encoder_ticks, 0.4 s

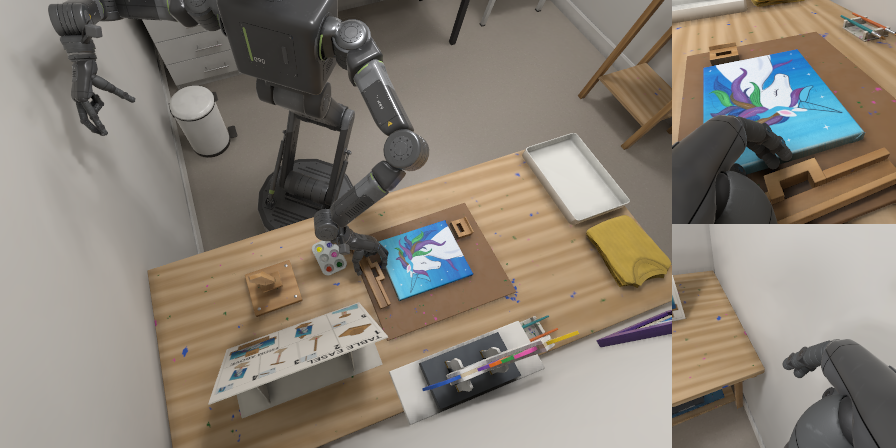R joints 64 80 -38 121 -90 74 -126, 408 -290 401, 0 44 -90, 100 -9 -4, 96, tips 15 -12 123, 23 106 124, 6 106 125, -10 40 66, -22 39 60. L joints 74 48 -116 86 -129 92 15, 437 459 44, 40 35 -85, 65 -76 0, 63, tips 15 -8 124, 24 -85 126, 6 -86 125, -10 -40 66, -21 -39 59. Torso joints 361. Base. Camera 820 499 1145, -40 -16 -90, -37 93 -1
2774,2954,1620,3421,1020,2890,619,96,15,-12,123,23,106,124,6,106,125,-10,40,66,-22,39,60,2894,2594,731,3025,582,3091,2222,63,15,-8,124,24,-85,126,6,-86,125,-10,-40,66,-21,-39,59,361,0,0,2048

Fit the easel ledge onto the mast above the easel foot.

2774,2954,1620,3421,1020,2890,619,96,15,-12,123,23,106,124,6,106,125,-10,40,67,-21,40,61,2887,2587,734,3010,588,3089,2226,63,15,-8,124,24,-85,126,6,-86,125,-10,-41,66,-21,-39,58,361,0,0,2048
